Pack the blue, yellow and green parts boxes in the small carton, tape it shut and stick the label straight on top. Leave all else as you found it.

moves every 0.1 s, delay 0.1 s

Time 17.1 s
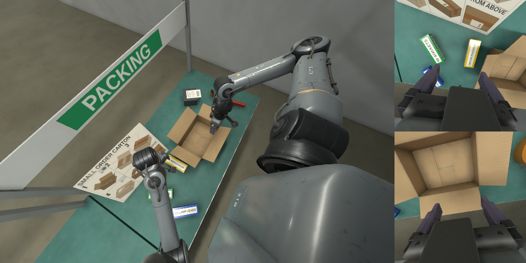C567 R526675331500600500550500587094e591577350 L454671272500600500550500587094e480647191 E440567

hold
R499500500
R496502502499499500500
R491506505497498501500
R484510506496497501500e493517500
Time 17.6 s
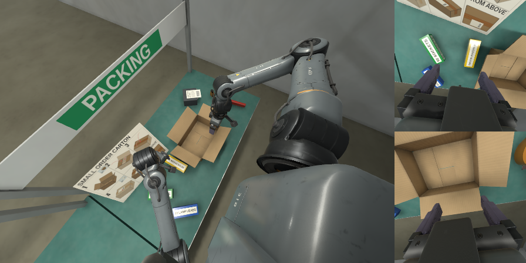C567 R525676332500600499549501587094e591579350 L454671272500600500550500587094e480647191 E440567

R478512507494496501500e488522501
R471513507493494502500e483528500
R467513506492492503500e479529500
R463511503491490503500e473526501
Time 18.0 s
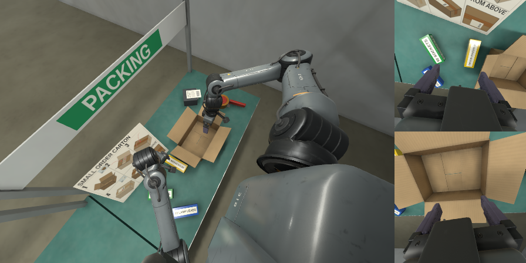C567 R514681334498599489542511590094e586588350 L454671272500600500550500587094e480647191 E440567

R461508501491489504500e468523501
R461506499492489504500e467519501
R465503498493490503500e468515501
R470500498495491503500e472510501
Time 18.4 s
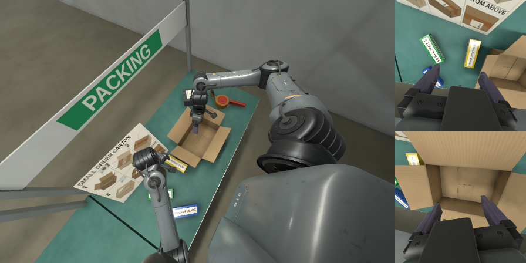C567 R498685335496597475525525593094e573599351 L454671272500600500550500587094e480647191 E440567

R477499498496493503500e479506500
R486499499498496502500e487503500
R494500499
R500500500500500500500
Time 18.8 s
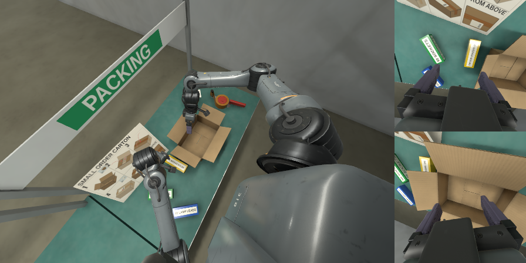C567 R489684334495595470516531594094e563602351 L454671272500600500550500587094e480647191 E440567

R501500500
hold
hold
B500501497
B500502491
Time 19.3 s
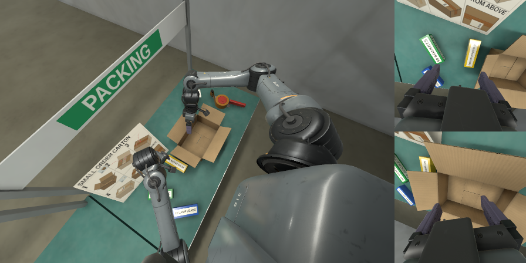C567 R489684334495595470516531594094e563602351 L454671272500600500550500587094e480647191 E440567

B500504484
B499506476
B499509469
B499510462
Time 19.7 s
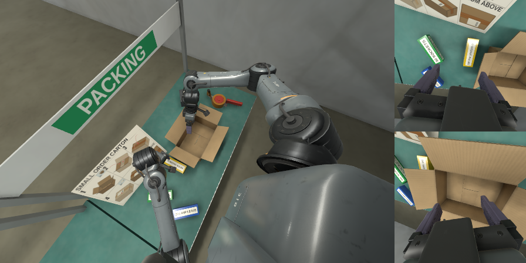C567 R489684334495595470516531594094e563602351 L454671272500600500550500587094e480647191 E440567

B500512455
B500513449
B500515444
B499516439
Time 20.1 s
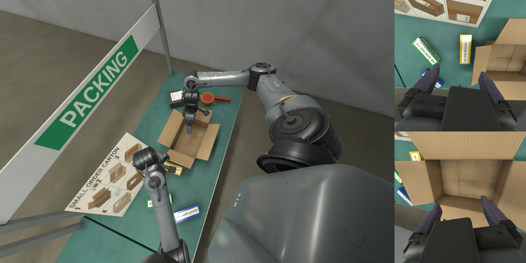C567 R489684334495595470516531594094e563602351 L454671272500600500550500587094e480647191 E440567

B499517434
B499519429
B500520426
B500520423
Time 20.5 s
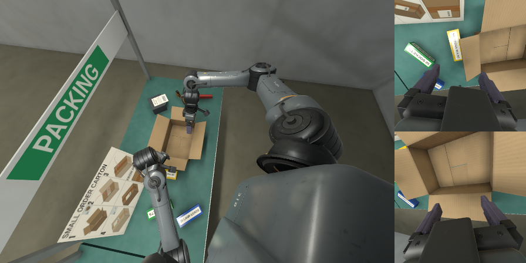C567 R489684334495595470516531594094e563602351 L454671272500600500550500587094e480647191 E440567

B500521421
B500521420
B500521419
B500521418
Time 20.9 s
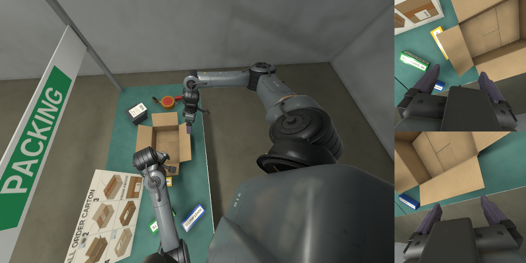C567 R489684334495595470516531594094e563602351 L454671272500600500550500587094e480647191 E440567

B499521419
B499521420
B500521422
B500520424
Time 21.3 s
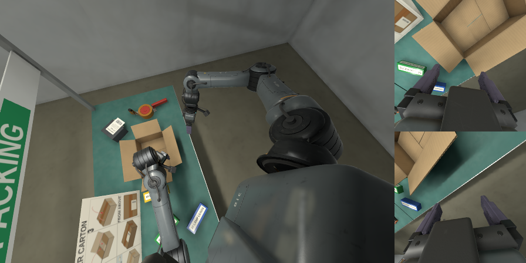C567 R489684334495595470516531594094e563602351 L454671272500600500550500587094e480647191 E440567

B500519427
B499518431
B499517436
B499516441
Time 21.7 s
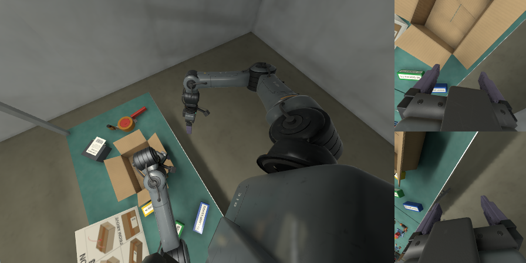C567 R489684334495595470516531594094e563602351 L454671272500600500550500587094e480647191 E440567

B500514446
B500512452
B500511459
B499509465
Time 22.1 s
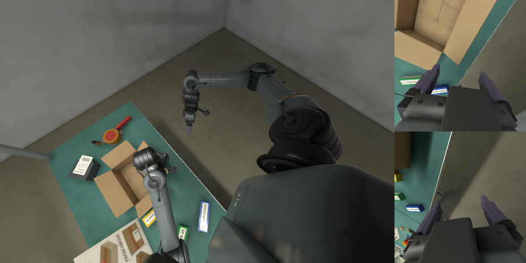C567 R489684334495595470516531594094e563602351 L454671272500600500550500587094e480647191 E440567

B499507472
B500505479
B500504487
B500502494
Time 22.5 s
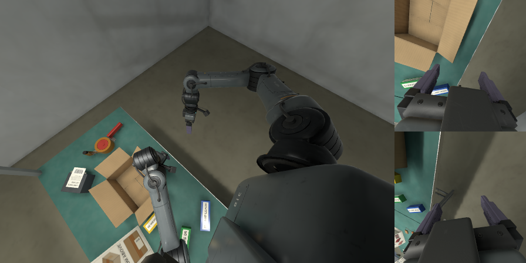C567 R489684334495595470516531594094e563602351 L454671272500600500550500587094e480647191 E440567

hold
hold
hold
hold
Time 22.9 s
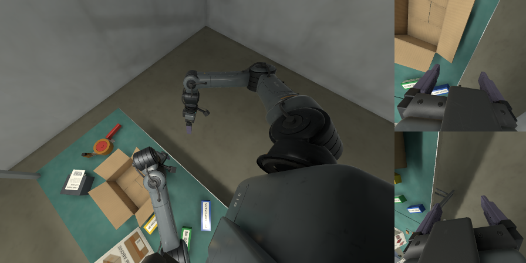C567 R489684334495595470516531594094e563602351 L454671272500600500550500587094e480647191 E440567

hold
E511500
E533501
E564501
E595502
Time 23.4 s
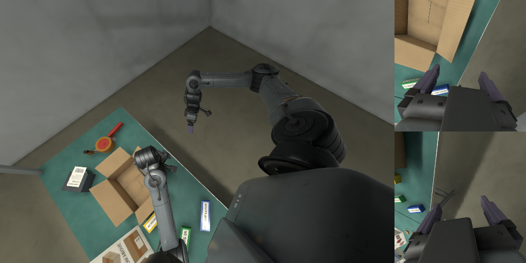C567 R494684334493595470520531593094e568602348 L456671274500600500554500584094e478647192 E443567

E622502
E642502
E653502
E654502
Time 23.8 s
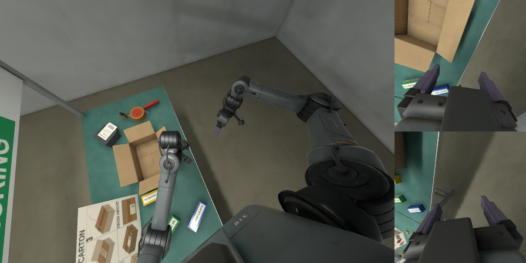C568 R540684326480595476561531573094e612602303 L478671290500600500587500550094e460646207 E470568

E646502
E629502
E604502
E572502
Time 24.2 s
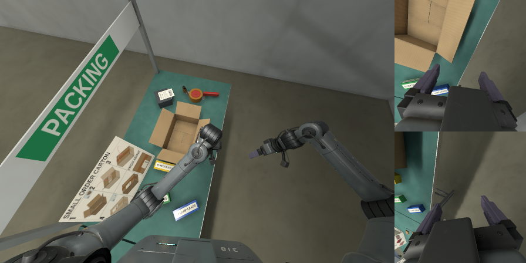C568 R586684283470595493593531521094e630602221 L516671292500600500599500487094e451646236 E508568

hold
hold
hold
hold
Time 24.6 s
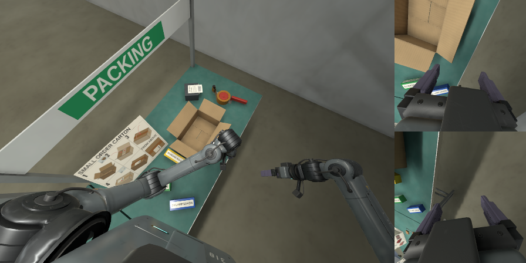C569 R595684260469595501595531498094e622602189 L529671286500600500593500463094e453646248 E522569

hold
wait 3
L500500501501502500500
L499501504504507500500
L498502507507512500500
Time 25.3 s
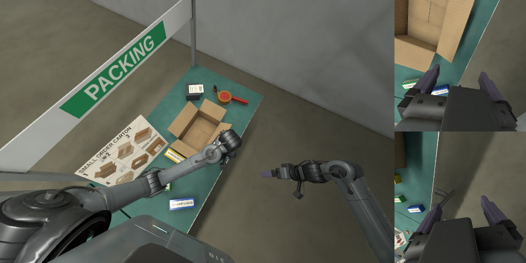C569 R595684260469595501595531497094e622602189 L529671286500600501592500462094e453646249 E522569

L497503509509518500500
L496503512512524501500
L496502514514529502500
L496500515515533504500
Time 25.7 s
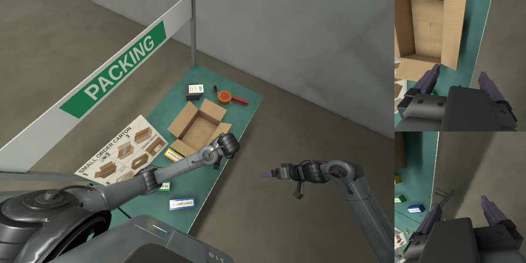C569 R595684260469595501595531497094e622602189 L528672290501599515579508439094e447647252 E522569

L495499516515536505500e477498519
L494497516515539507500e475496520
L493496515516542510500
L493495514517544512500
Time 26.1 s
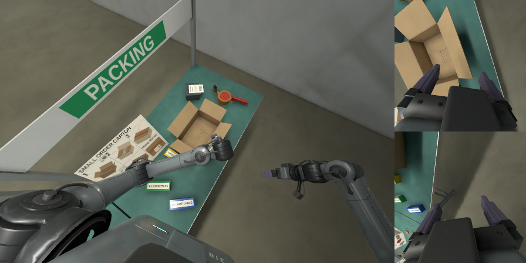C569 R595684260469595501595531497094e622602189 L526671297507593535534531411094e437646259 E522569

L492496511517546515500
L490497508518548518500e470488523
L488499504518550520500e467485524
L485500501518551522500e467484521
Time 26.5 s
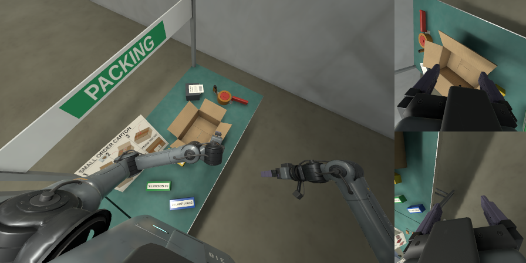C569 R595684260469595501595531497094e622602189 L522670302518585550461553425094e424642269 E522569

L482503497517552524500e467483518
L479506493517551526500e467480516
L475508490516551527500e468480515
L470510488515550527500e468478511
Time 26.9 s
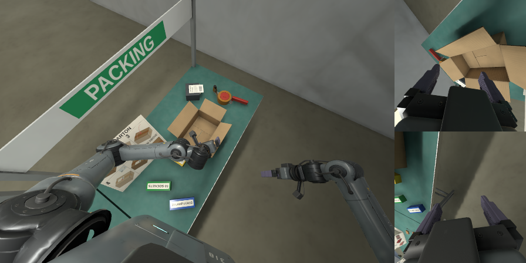C569 R595684260469595501595531497094e622602189 L514671300530579554408539494094e410634278 E522569

L466511487513549527500e469477510
L462512485512547527500e471477508
L460512484510545526500e472477505
L457512484508543525500e473478503
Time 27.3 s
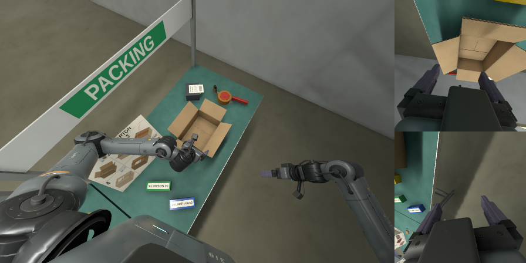C569 R595684260469595501595531497094e622602189 L499675294534582546425494566094e396623284 E522569

L456511485507541524500e475477503
L456510485505538522500e478478502
L458507485503534520500e480480502
L460506486501531518500
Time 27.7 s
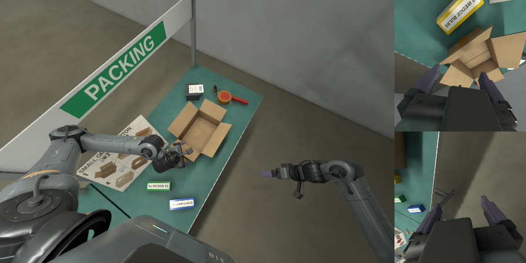C569 R595684260469595501595531497094e622602189 L480680287529589535485468594094e384612285 E522569

L463504487500527515500
L467503489500523513500
L472502491500519511500
L478501493499515509500
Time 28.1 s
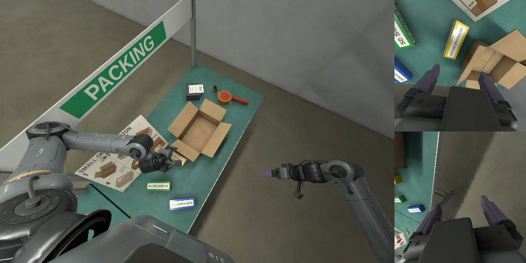C569 R595684260469595501595531497094e622602189 L464681281519595526533469589094e377604284 E522569

L483500494499510506500
L489500497499506504500
L495501498499503502500
L500500500
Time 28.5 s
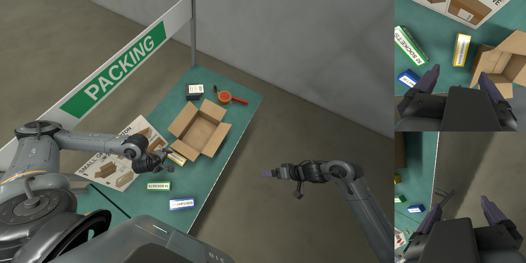C569 R595684260469595501595531497094e622602189 L456681279514596522550473582094e374601283 E522569

hold
hold
L500503500
L501515501
